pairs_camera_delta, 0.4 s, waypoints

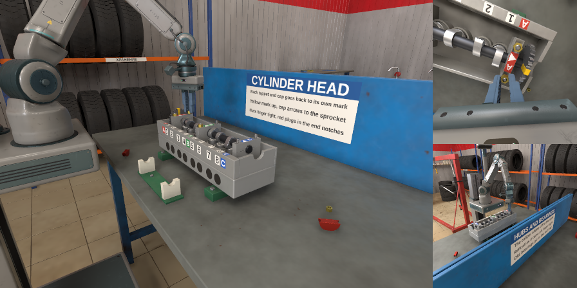R -101 -131 912, 2 94 35, -87 -16 47, 14. Base. Camera 1156, -1 -94 -34

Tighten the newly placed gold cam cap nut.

position x=-1 y=+1 z=-1 rotation rx=-0.1 ry=-5.4 rz=-1.9 grip=+13 | base forward=+0 left=+0 turn_left=+0.0
